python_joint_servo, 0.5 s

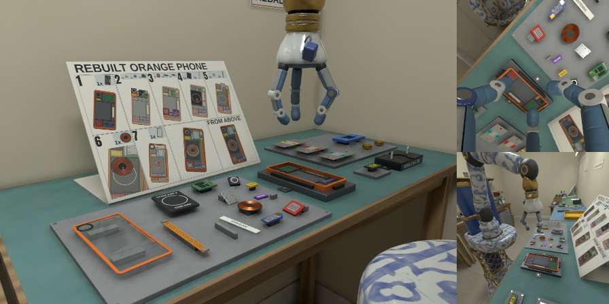R joints -3 13 1 104 -1 63 -28, 473 25 161, 0 -1 -100, 85 53 0, 49, tips 0 -39 147, 25 15 147, -25 15 147. Torso joints 432. Camera -64 429 265, 87 -42 -26, -43 -90 0
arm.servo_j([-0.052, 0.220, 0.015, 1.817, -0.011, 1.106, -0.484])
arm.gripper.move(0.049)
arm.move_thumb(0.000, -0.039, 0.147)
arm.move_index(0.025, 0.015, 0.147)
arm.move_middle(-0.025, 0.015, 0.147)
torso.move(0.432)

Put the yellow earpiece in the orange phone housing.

arm.servo_j([-0.129, 0.338, -0.017, 1.787, 0.002, 1.015, -0.103])
arm.gripper.move(0.015)
arm.move_thumb(0.000, -0.016, 0.147)
arm.move_index(0.012, 0.007, 0.147)
arm.move_middle(-0.012, 0.007, 0.147)
